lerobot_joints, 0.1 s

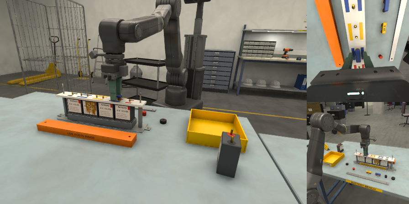R joints -14 39 63 0 78 -100, 633 75 122, 0 0 -100, -92 -40 0, 31. Torso joints 375. Base. Camera 1039 566 321, -75 -58 -33, -62 78 3
{"j1.pos": -14.0, "j2.pos": 38.9, "j3.pos": 63.4, "j4.pos": -0.2, "j5.pos": 77.6, "j6.pos": -99.7, "grip.pos": 29, "t1.pos": 375.0, "forward.pos": 0.0, "left.pos": 0.0, "turn_left.pos": 0.0}

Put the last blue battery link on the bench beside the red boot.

{"j1.pos": -14.0, "j2.pos": 38.9, "j3.pos": 63.4, "j4.pos": -0.2, "j5.pos": 77.6, "j6.pos": -99.7, "grip.pos": 0, "t1.pos": 375.0, "forward.pos": 0.0, "left.pos": 0.0, "turn_left.pos": 0.0}
